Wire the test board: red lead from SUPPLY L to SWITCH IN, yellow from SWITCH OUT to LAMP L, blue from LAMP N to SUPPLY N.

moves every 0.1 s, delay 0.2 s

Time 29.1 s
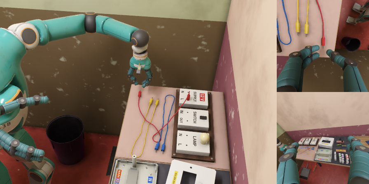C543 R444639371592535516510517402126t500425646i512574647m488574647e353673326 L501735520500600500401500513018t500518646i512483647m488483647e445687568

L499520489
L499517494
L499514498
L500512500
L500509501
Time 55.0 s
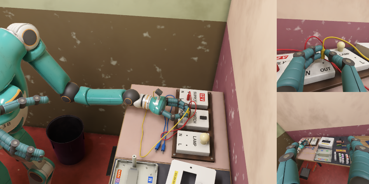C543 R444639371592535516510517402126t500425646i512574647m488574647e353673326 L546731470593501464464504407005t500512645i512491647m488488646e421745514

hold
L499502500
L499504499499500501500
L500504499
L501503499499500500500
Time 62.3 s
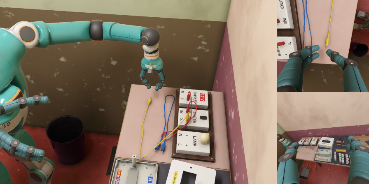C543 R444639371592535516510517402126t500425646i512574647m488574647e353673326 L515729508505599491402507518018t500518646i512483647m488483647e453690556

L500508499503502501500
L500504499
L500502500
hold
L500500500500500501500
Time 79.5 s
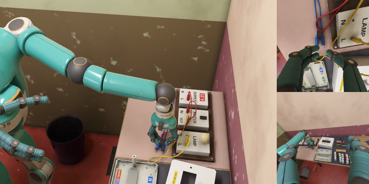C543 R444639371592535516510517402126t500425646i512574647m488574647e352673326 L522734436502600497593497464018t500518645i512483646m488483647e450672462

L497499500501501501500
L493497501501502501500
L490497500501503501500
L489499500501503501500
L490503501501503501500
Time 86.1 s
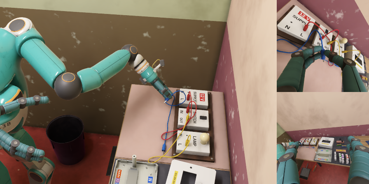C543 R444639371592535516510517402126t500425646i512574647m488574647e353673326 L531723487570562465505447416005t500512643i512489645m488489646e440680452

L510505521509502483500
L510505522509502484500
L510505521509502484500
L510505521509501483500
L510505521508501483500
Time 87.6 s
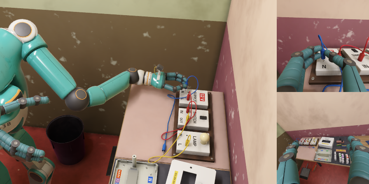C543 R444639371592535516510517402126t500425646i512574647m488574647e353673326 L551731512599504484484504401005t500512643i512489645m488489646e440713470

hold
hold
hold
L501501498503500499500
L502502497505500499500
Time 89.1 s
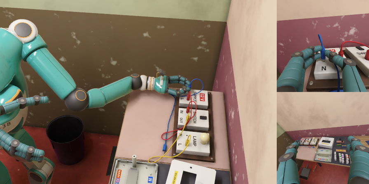C543 R444639371592535516510517402126t500425646i512574647m488574647e353673326 L554734511599501487487511402005t500511643i512490645m488489646e439716472

hold
L500505500501500500500t500485493i500511495m500513494
L500507499502500500500t500484493i500512495m500514494
L500509500502500501500
L500511500501500502500i500513495m500515494
L501514500t500484492
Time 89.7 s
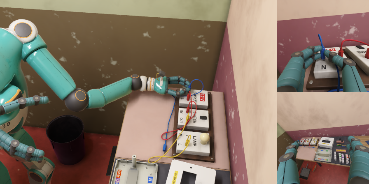C543 R444639371592535516510517402126t500425646i512574647m488574647e353673326 L554735511599500487487513402004t500511643i512490645m488489646e439717473

L501516500500500503500t500486493i500512495m500514494
L501518500t500485493i500513495m500515494
L501519500
L502517500501500503500
hold
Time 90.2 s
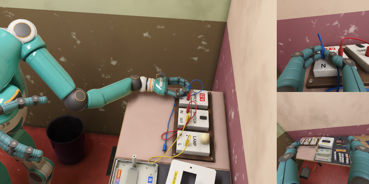C543 R443639371592535516510518402126t500425646i512574647m488574647e352673326 L553736511599501487487513402004t500510643i512490645m488489646e439717474

hold
L503510500e502497499
L502505500500500502500
L502502500499500501500
L502499500499500500500
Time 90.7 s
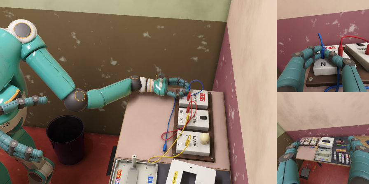C543 R443640371592535516510518402126t500425646i512574647m488574647e352673326 L553736511599501487487514402004t500510643i512490645m488489646e439717473

L502499500t500484492i500513495m500516493
Lt500486493i500511496m500514494
L502499500t500490495i500508497m500510495
Lt500494498i500505499m500507497
Lt500496499i500503500m500505498
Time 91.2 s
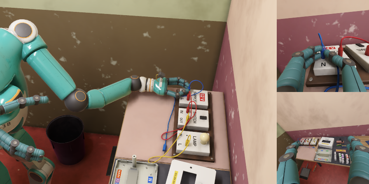C543 R444639371592535516510517402126t500425646i512574647m488574647e353673326 L553736511599501487487513402004t500511644i512491645m488489646e439717473

L501500500t500498500i500501500m500503499
L500501500t500502501i500496501m500498500
L500501500t500505501i500493501m500494500
L500500500t500506501i500493501
L497499501t500506501
L492498501t500502500i500498500
L486497500499500501500
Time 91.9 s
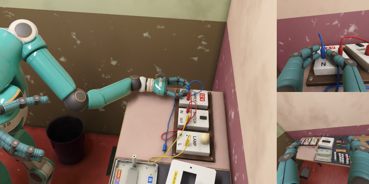C543 R444639371592535516510517402126t500425646i512574647m488574647e353673326 L553736511599501487487513402014t500516645i512485646m488485646e439717473

L483494500498501503500
L484491498495501505500
L485490495492501508500e498485484
L487490493489501511500e502480484
L490489491488502513500e505478486
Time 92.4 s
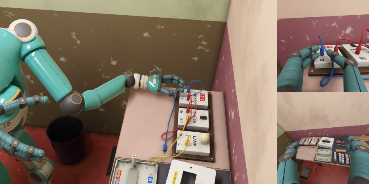C543 R444639371592535516510517402126t500425646i512574647m488574647e353673326 L545733511599506485485507401018t500518645i512483646m488483647e435716468

L491490491487502514500e507477488
L492489491487502514500
L492489491487502514500
L492488491487502514500
L492489491487502514500
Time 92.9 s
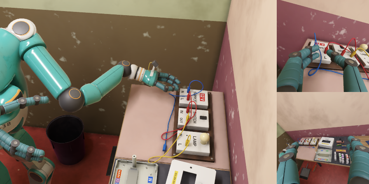C543 R444639371592535516510517402126t500425646i512574647m488574647e353673326 L540727506594525478483481403018t500518645i512483646m488483647e438704461

L492489491487502514500
L492489490487502514500
L492490489488501514500
L492493487490500515500e506475496
L493496485491498516500e503475495
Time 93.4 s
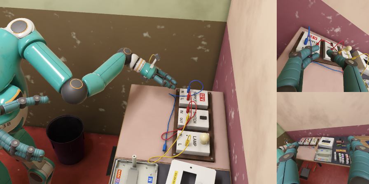C543 R444639371592535516510517402126t500425646i512574647m488574647e353673326 L535722500584542467488454412018t500518645i512483646m488483647e442692459

L494499483492497516500
L495500480493495517500
L495502479494494518500
L495502480495494517500
L495503480495495517500
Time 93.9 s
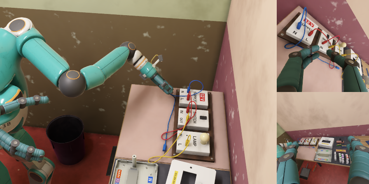C543 R444639371592535516510517402126t500425646i512574647m488574647e353673326 L531721491571560464510440420018t500518645i512483646m488483647e443680455

L495503480495495517500
L495502480495494517500
L495502480495494517500
L495502480495493517500
L495503479496492517500
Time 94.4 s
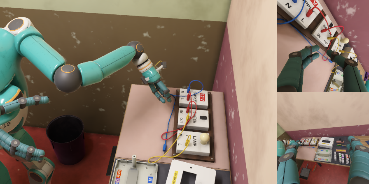C543 R444639371592535516510517402126t500425646i512574647m488574647e353673326 L528722480553576464537441428018t500518645i512483646m488483647e441672452

L495503478499491516500
L495503477501490514500
L495502477503489513500
L494503476505488513500
L494503476506488513500
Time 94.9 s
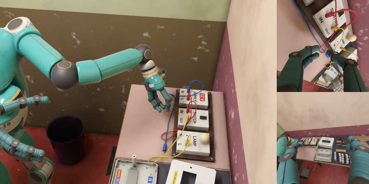C543 R444639371592535516510517402126t500425646i512574647m488574647e353673326 L525724469535588468563453439018t500518645i512483646m488483647e440667451

L494503476506487513500
L494503476506487513500
L494503476506487513500
L495505478505488512500
L496506480505488511500
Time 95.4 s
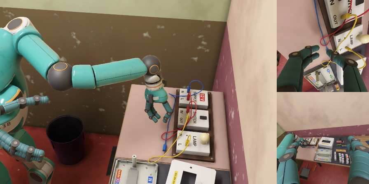C543 R444639371592535516510517402126t500425646i512574647m488574647e353673326 L521726456517597485585477452018t500518645i512483646m488483647e437667449

L497509485505489509500
L498511490506491507500
L499513495505493505500
L500512498503495503500
L500508499502497502500
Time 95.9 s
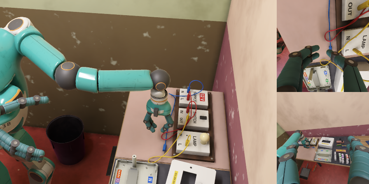C543 R444639371592535516510517402126t500425646i512574647m488574647e353673326 L519730449503600496594496467018t500518645i512483646m488483647e442670453

L500504500501498501500
hold
hold
hold
B502498500
B509491500
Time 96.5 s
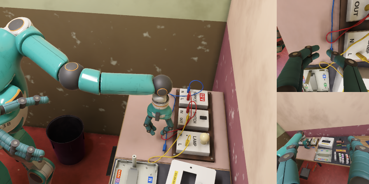C543 R444639371592535516510517402126t500425646i512574647m488574647e353673326 L518734448500600500596500472018t500518645i512483646m488483647e444672455

B516483500
B521477500
B521478500
B515484500
hold
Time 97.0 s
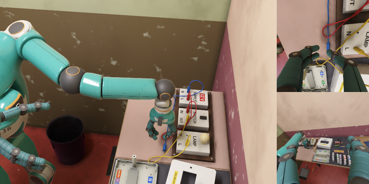C543 R446639366592535515510517402126t500425646i512574647m488574647e355673318 L520733442500600500596500472018t500518645i512483646m488483647e447672447

hold
hold
hold
hold
hold
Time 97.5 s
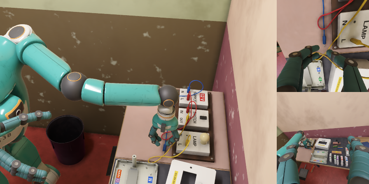C543 R448639359592535516510517402126t500425646i512574647m488574647e357673313 L523733435500600500596500472018t500518645i512483646m488483647e449672442

hold
L500501501
L501505504500498500500
L503511509500496500500
L504516513500494500500
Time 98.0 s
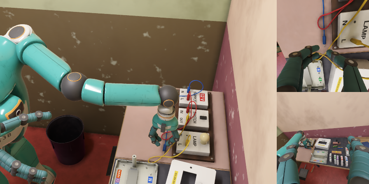C543 R448639358592535516510517402126t500425646i512574647m488574647e357673313 L523734435500600500596500472018t500518645i512483646m488483647e449672442

L504519514500494500500
L503518510500496499500
L501516505500498499500
L500513501500499500500
L499511500
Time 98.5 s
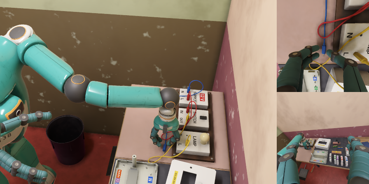C543 R448639358592535516510517402126t500425646i512574647m488574647e357673313 L525742441500600500598500481018t500518645i512483646m488483647e450676444

L499507500
L500504500
hold
hold
hold
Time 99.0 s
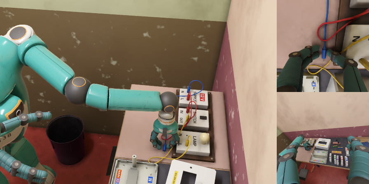C543 R448639358592535516510517402126t500425646i512574647m488574647e357673313 L524746441500600500598500482018t500518645i512483646m488483646e450679445

Lt500497500i500504500m500504500
Lt500496500i500505500m500505500
hold
Lt500501500i500505500m500505500
Li500505500m500505500
Li500505500m500505500
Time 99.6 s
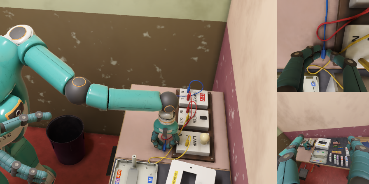C543 R448640358592535516510517402126t500425646i512574647m488574647e357673313 L525746441500600500598500482012t500516645i512487646m488487647e450679445

Li500505500m500505500
Li500505500m500506500
Li500505500
Li500501500m500506500
Lm500507499
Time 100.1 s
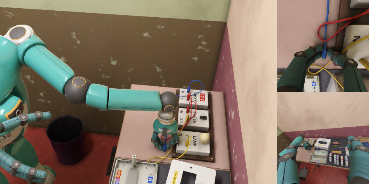C543 R448639358592535516510517402126t500425646i512574647m488574647e357673313 L524746441500600500598500481010t500519646i512493647m488490647e450679445

Lm500508499
Lm500508499
Lm500509499
Lt500494498i500506497m500508496
L502505499t500489496i500510496m500512494
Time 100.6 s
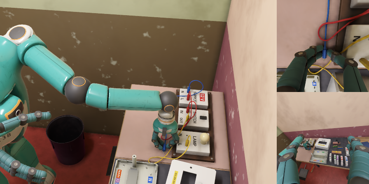C543 R448639358592535516510517402126t500425646i512574647m488574647e357673313 L524746441499600500598500481009t500519646i512493647m488492649e450679445

Lt500485494i500512495m500514493
L500502500
L498499500
L494495500
L489492501t500488496i500508496m500510495
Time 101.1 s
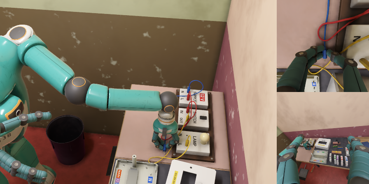C543 R448639358592535516510517402126t500425646i512574647m488574647e357673313 L524746441500600500598500482005t500517645i512496646m488494647e450679445

L484489502t500490497i500507497m500509496
L481489503500501499500e480492482
L485489503499504497500e481491483
L491490503498507495500
L497490504497510493500
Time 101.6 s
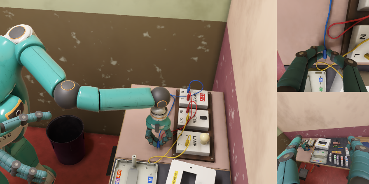C543 R448639358592535516510517402126t500425646i512574647m488574647e357673313 L518742442501600499598499481005t500517645i512496646m488495647e443676438

L503488504496512491500
L507489503495514490500
L508490503495514489500
L508489503495514489500
L508489503495515489500
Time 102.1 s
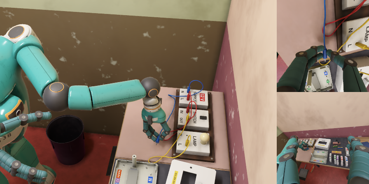C543 R448639358592535516510517402126t500425646i512574647m488574647e357673313 L517736443514599491592483463005t500517646i512496646m488495647e436674432

L508489504495515489500
L508490504494515489500
L508490504494515489500
L508489503495514489500
L508489503495514489500
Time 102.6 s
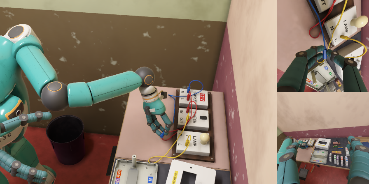C543 R448639358592535516510517402126t500425646i512574647m488574647e357673313 L522729445531591474570459442005t500517646i512496646m488495647e435672431

L509490504494515489500e509496506
L509490504494515489500
L509489504495515488500
L508491503496514488500
L508492503496513488500
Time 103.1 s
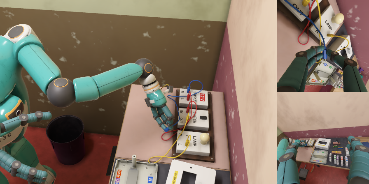C543 R448639358592535516510517402126t500425646i512574647m488574647e357673313 L527723446539581457546442432005t500517646i512496646m488495647e439671434

L508494503498511487500
L507497503501508485500
L506500502504506484500
L506502501505504483500
L506503501505503482500
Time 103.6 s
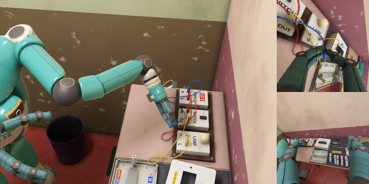C543 R448639358592535516510517402126t500425646i512574647m488574647e357673313 L532719448548568445512433427005t500517646i512496646m488495647e443673437

L506504501506503482500
L506503502506503482500
L506504502506503482500
L506504501506504482500
L507503501506504482500e494516500
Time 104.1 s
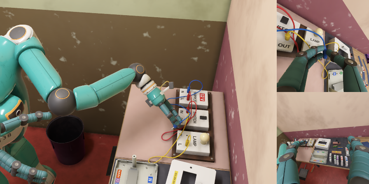C543 R448639358592535516510517402126t500425646i512574647m488574647e357673313 L535720449565555448486441420005t500517646i512496646m488495647e438682435

L507503502506503481500e494516501
L507504502505503481500
L506504502505503482500
L506504501506503482500
L507503501506503482500
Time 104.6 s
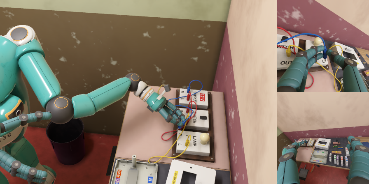C543 R448639358592535516510517402126t500425646i512574647m488574647e357673313 L539722450578536448463459416005t500517646i512496646m488495647e434691435

L507504501506503482500
L507506501507501482500
L506508500507499483500
L504511499507497484500
L504512499508496486500e492513503
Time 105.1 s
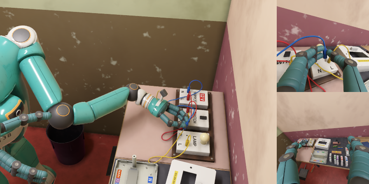C543 R448639358592535516510517402126t500425646i512574647m488574647e357673313 L543724450584515449451484414005t500517646i512496646m488495647e432703439

L503513498507495488500e492510501
L502510498506495490500
L501508499504496494500
L501502500502498497500
hold
